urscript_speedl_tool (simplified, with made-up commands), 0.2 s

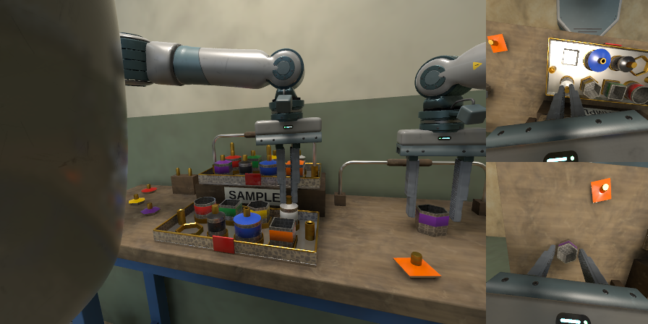R 369 214 431, 0 100 -1, -91 0 41, 60. L 88 178 473, 0 100 0, -100 0 8, 12. Camera 256, -1 20 98, 100 6 0

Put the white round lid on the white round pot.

right: speedl(in_tool([0.000, 0.001, 0.002, 0.00, 0.02, 0.00]), a=5)
right: rq_move(136)
left: speedl(in_tool([0.002, 0.001, 0.000, 0.00, 0.00, 0.00]), a=5)
left: rq_move(255)
